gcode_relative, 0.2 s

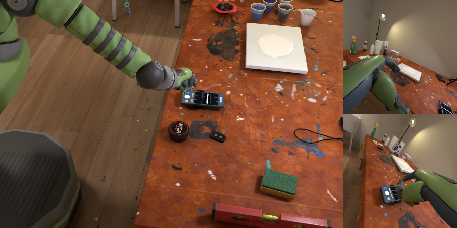R 769 44 75, 16 21 -96, 56 79 26, 0, tips 35 90 109, 28 106 148, 5 30 68. L 562 372 221, 70 -39 -60, -62 -75 -24, 118, tips 15 27 141, 23 -110 144, 6 -110 144. Camera 873 -955 953, -10 72 -69, 99 16 2

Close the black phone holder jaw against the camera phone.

T1 G91 G1 X-25.0 Y-13.9 Z24.0
T1 M100 (index) 0.9 7.0 -2.6
T2 G91 G1 X-0.1 Y0.2 Z0.0
